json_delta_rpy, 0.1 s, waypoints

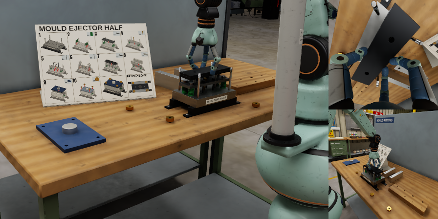R 417 9 1038, 1 1 -100, 100 6 1, 49, tips 0 -48 147, 10 20 143, -22 18 144. Base. Camera -540 973 1380, 72 -60 -35, -63 -78 4

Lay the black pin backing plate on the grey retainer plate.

{"arm": {"position": {"x": -0.2, "y": 0.6, "z": 3.5}, "rotation": {"roll": -0.1, "pitch": 0.3, "yaw": 0.0}, "grip": 0.24, "thumb": {"thumb_x": 0.0, "thumb_y": 42.9, "thumb_z": -16.0}, "index": {"index_x": 6.9, "index_y": -33.1, "index_z": -6.4}, "middle": {"middle_x": 0.3, "middle_y": -27.0, "middle_z": -7.3}}, "base": {"forward": -0.1, "left": 0.1, "turn_left": 0.0}}
